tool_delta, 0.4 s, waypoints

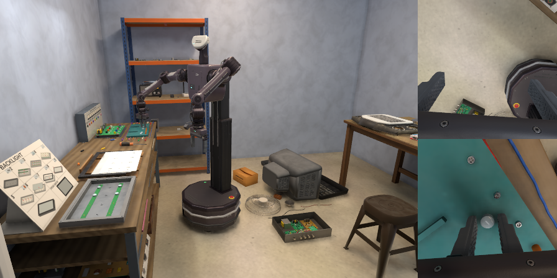R -625 628 2458, 0 100 0, 93 0 -36, 26. L -66 521 1509, 0 100 0, -61 0 79, 110. Base. Camera 1418, 0 30 96, 100 1 0

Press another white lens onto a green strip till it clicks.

R501500499501500499482 L500500500500500500500 B500500500
